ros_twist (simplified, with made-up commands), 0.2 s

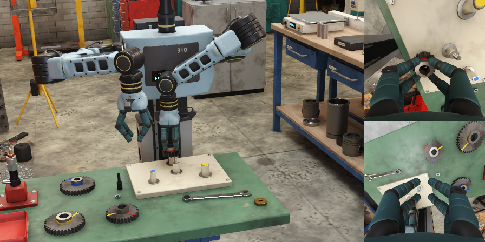R 479 -193 225, 0 0 -100, -28 -96 0, 14, tips 19 -15 131, 19 15 131, -19 15 131, -19 -15 131. L 258 -46 87, 0 0 -100, 96 -29 0, 13, tips 19 15 129, 19 -15 130, -19 -15 130, -19 16 130. Base. Camera 1954 -373 796, -92 20 -34, 23 97 -4

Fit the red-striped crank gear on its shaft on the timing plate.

right_twist: {linear: {x: 0.000, y: 0.000, z: 0.000}, angular: {x: 0.00, y: 0.00, z: 0.00}}
right_gripper: {position: 0.014}
right_thumb: {thumb_x: 0.000, thumb_y: 0.000, thumb_z: 0.000}
right_index: {index_x: 0.000, index_y: 0.000, index_z: 0.000}
right_middle: {middle_x: 0.000, middle_y: 0.000, middle_z: 0.000}
right_ring: {ring_x: 0.000, ring_y: 0.000, ring_z: 0.000}
left_twist: {linear: {x: -0.003, y: 0.001, z: -0.024}, angular: {x: 0.00, y: 0.00, z: 0.00}}
left_gripper: {position: 0.000}
left_thumb: {thumb_x: 0.000, thumb_y: 0.000, thumb_z: 0.000}
left_index: {index_x: 0.000, index_y: 0.000, index_z: 0.000}
left_middle: {middle_x: 0.000, middle_y: 0.000, middle_z: 0.000}
left_ring: {ring_x: 0.000, ring_y: 0.000, ring_z: 0.000}
cmd_vel: {linear: {x: 0.000, y: 0.000}, angular: {z: 0.00}}
